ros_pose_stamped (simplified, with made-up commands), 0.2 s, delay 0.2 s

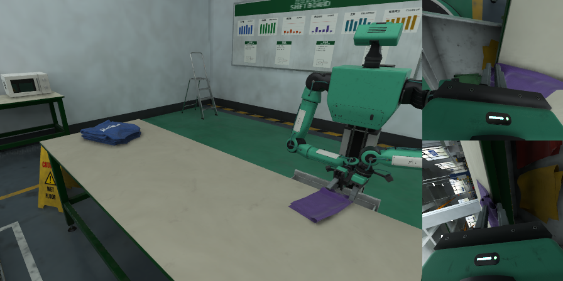R 451 27 809, 93 -17 -31, -31 5 -95, 21. L 459 129 818, 11 -10 -99, 99 -5 12, 9. Base. Camera 1565 293 1459, -68 -64 -37, -69 73 0
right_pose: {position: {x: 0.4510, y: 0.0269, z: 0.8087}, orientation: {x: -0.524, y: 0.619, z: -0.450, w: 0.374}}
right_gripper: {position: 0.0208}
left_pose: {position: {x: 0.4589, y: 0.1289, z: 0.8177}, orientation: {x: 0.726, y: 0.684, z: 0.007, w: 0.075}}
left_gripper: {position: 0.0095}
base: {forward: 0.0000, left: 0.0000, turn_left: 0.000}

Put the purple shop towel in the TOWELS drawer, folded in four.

right_pose: {position: {x: 0.4514, y: 0.0276, z: 0.8058}, orientation: {x: -0.524, y: 0.619, z: -0.450, w: 0.373}}
right_gripper: {position: 0.0108}
left_pose: {position: {x: 0.4590, y: 0.1288, z: 0.8177}, orientation: {x: 0.726, y: 0.684, z: 0.007, w: 0.075}}
left_gripper: {position: 0.0007}
base: {forward: 0.0001, left: -0.0001, turn_left: 0.000}
